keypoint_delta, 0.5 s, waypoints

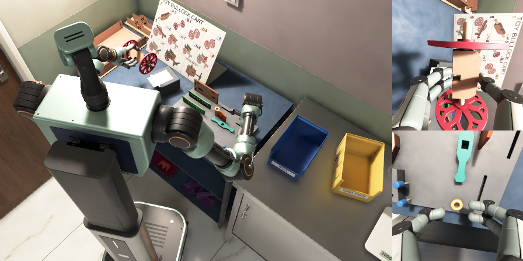R 224 1310 869, -5 100 2, 44 0 90, 38, tips 0 -30 130, 12 26 131, -12 25 131. L -290 1148 1192, 52 64 56, 44 -77 47, 42, tips 0 44 146, 12 -15 146, -12 -15 146. Base. Camera 1367, 0 83 56, 100 0 0

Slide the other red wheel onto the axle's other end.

R502521498511499498507500490t500501500i500501500m500500500 L507495495448515523472492527t500477496i500517493m500517493 B500500500
